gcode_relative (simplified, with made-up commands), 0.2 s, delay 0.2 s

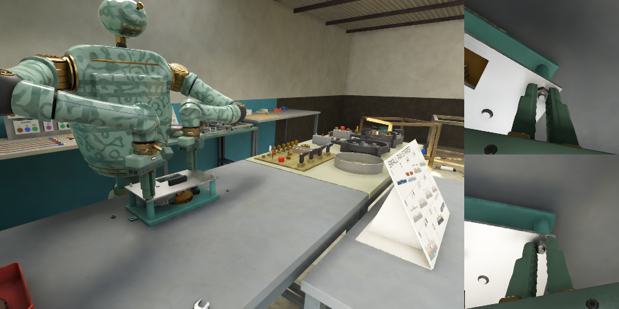R 419 -137 96, 0 0 -100, 38 -93 0, 11. L 313 110 95, 1 0 -100, -29 96 0, 11. Base. Camera 1049 -484 399, -64 72 -26, 74 67 1

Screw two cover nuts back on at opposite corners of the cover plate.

T1 G91 G1 X0.1 Y-0.1 Z0.5 A0.0 B0.0 C-0.3 S27.4
T2 G91 G1 X-0.1 Y0.1 Z1.5 A0.0 B0.0 C0.0 S27.4
